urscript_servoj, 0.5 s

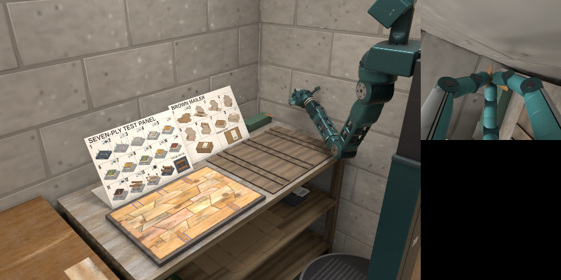R joints 30 18 95 -73 5 -104, 637 -300 183, 87 -40 -28, -26 12 -96, 4, tips 0 -11 152, 9 5 152, -9 5 152. Torso joints 595. Base. Camera -466 1303 867, 67 -60 -44, -68 -74 -3
servoj([0.5313, 0.3059, 1.6522, -1.2825, 0.0927, -1.8220])
rq_move(247)
set_thumb([0.000, -0.011, 0.152])
set_index([0.009, 0.005, 0.152])
set_middle([-0.009, 0.005, 0.152])
set_torso([0.595])
set_base([0.000, 0.000, 0.0000])

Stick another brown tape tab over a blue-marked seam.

servoj([0.5334, 0.0930, 1.9765, -1.0510, -0.3507, -2.0986])
rq_move(249)
set_thumb([0.000, -0.010, 0.152])
set_base([0.000, 0.000, -0.0001])
